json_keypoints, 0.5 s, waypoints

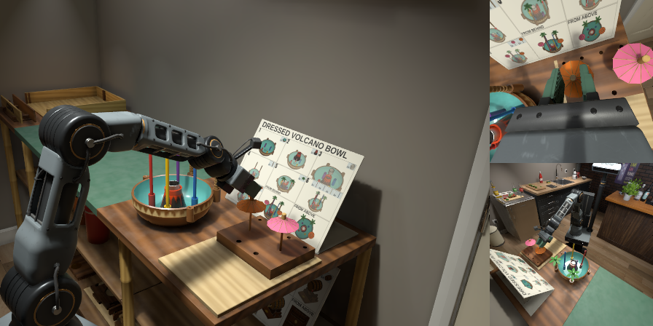R 590 -163 177, 67 -35 -66, -47 -88 0, 29. Base. Camera -345 -635 668, 82 43 -37, 49 -87 6
{"arm": {"points": [510.2, -121.1, 255.8, 601.5, -141.5, 176.8, 578.7, -184.7, 176.7]}, "base": [0.0, 0.0, 0.000]}

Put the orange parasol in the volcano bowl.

{"arm": {"points": [518.7, -125.3, 241.4, 605.1, -155.4, 162.5, 592.6, -179.2, 162.5]}, "base": [0.1, 0.0, -0.001]}
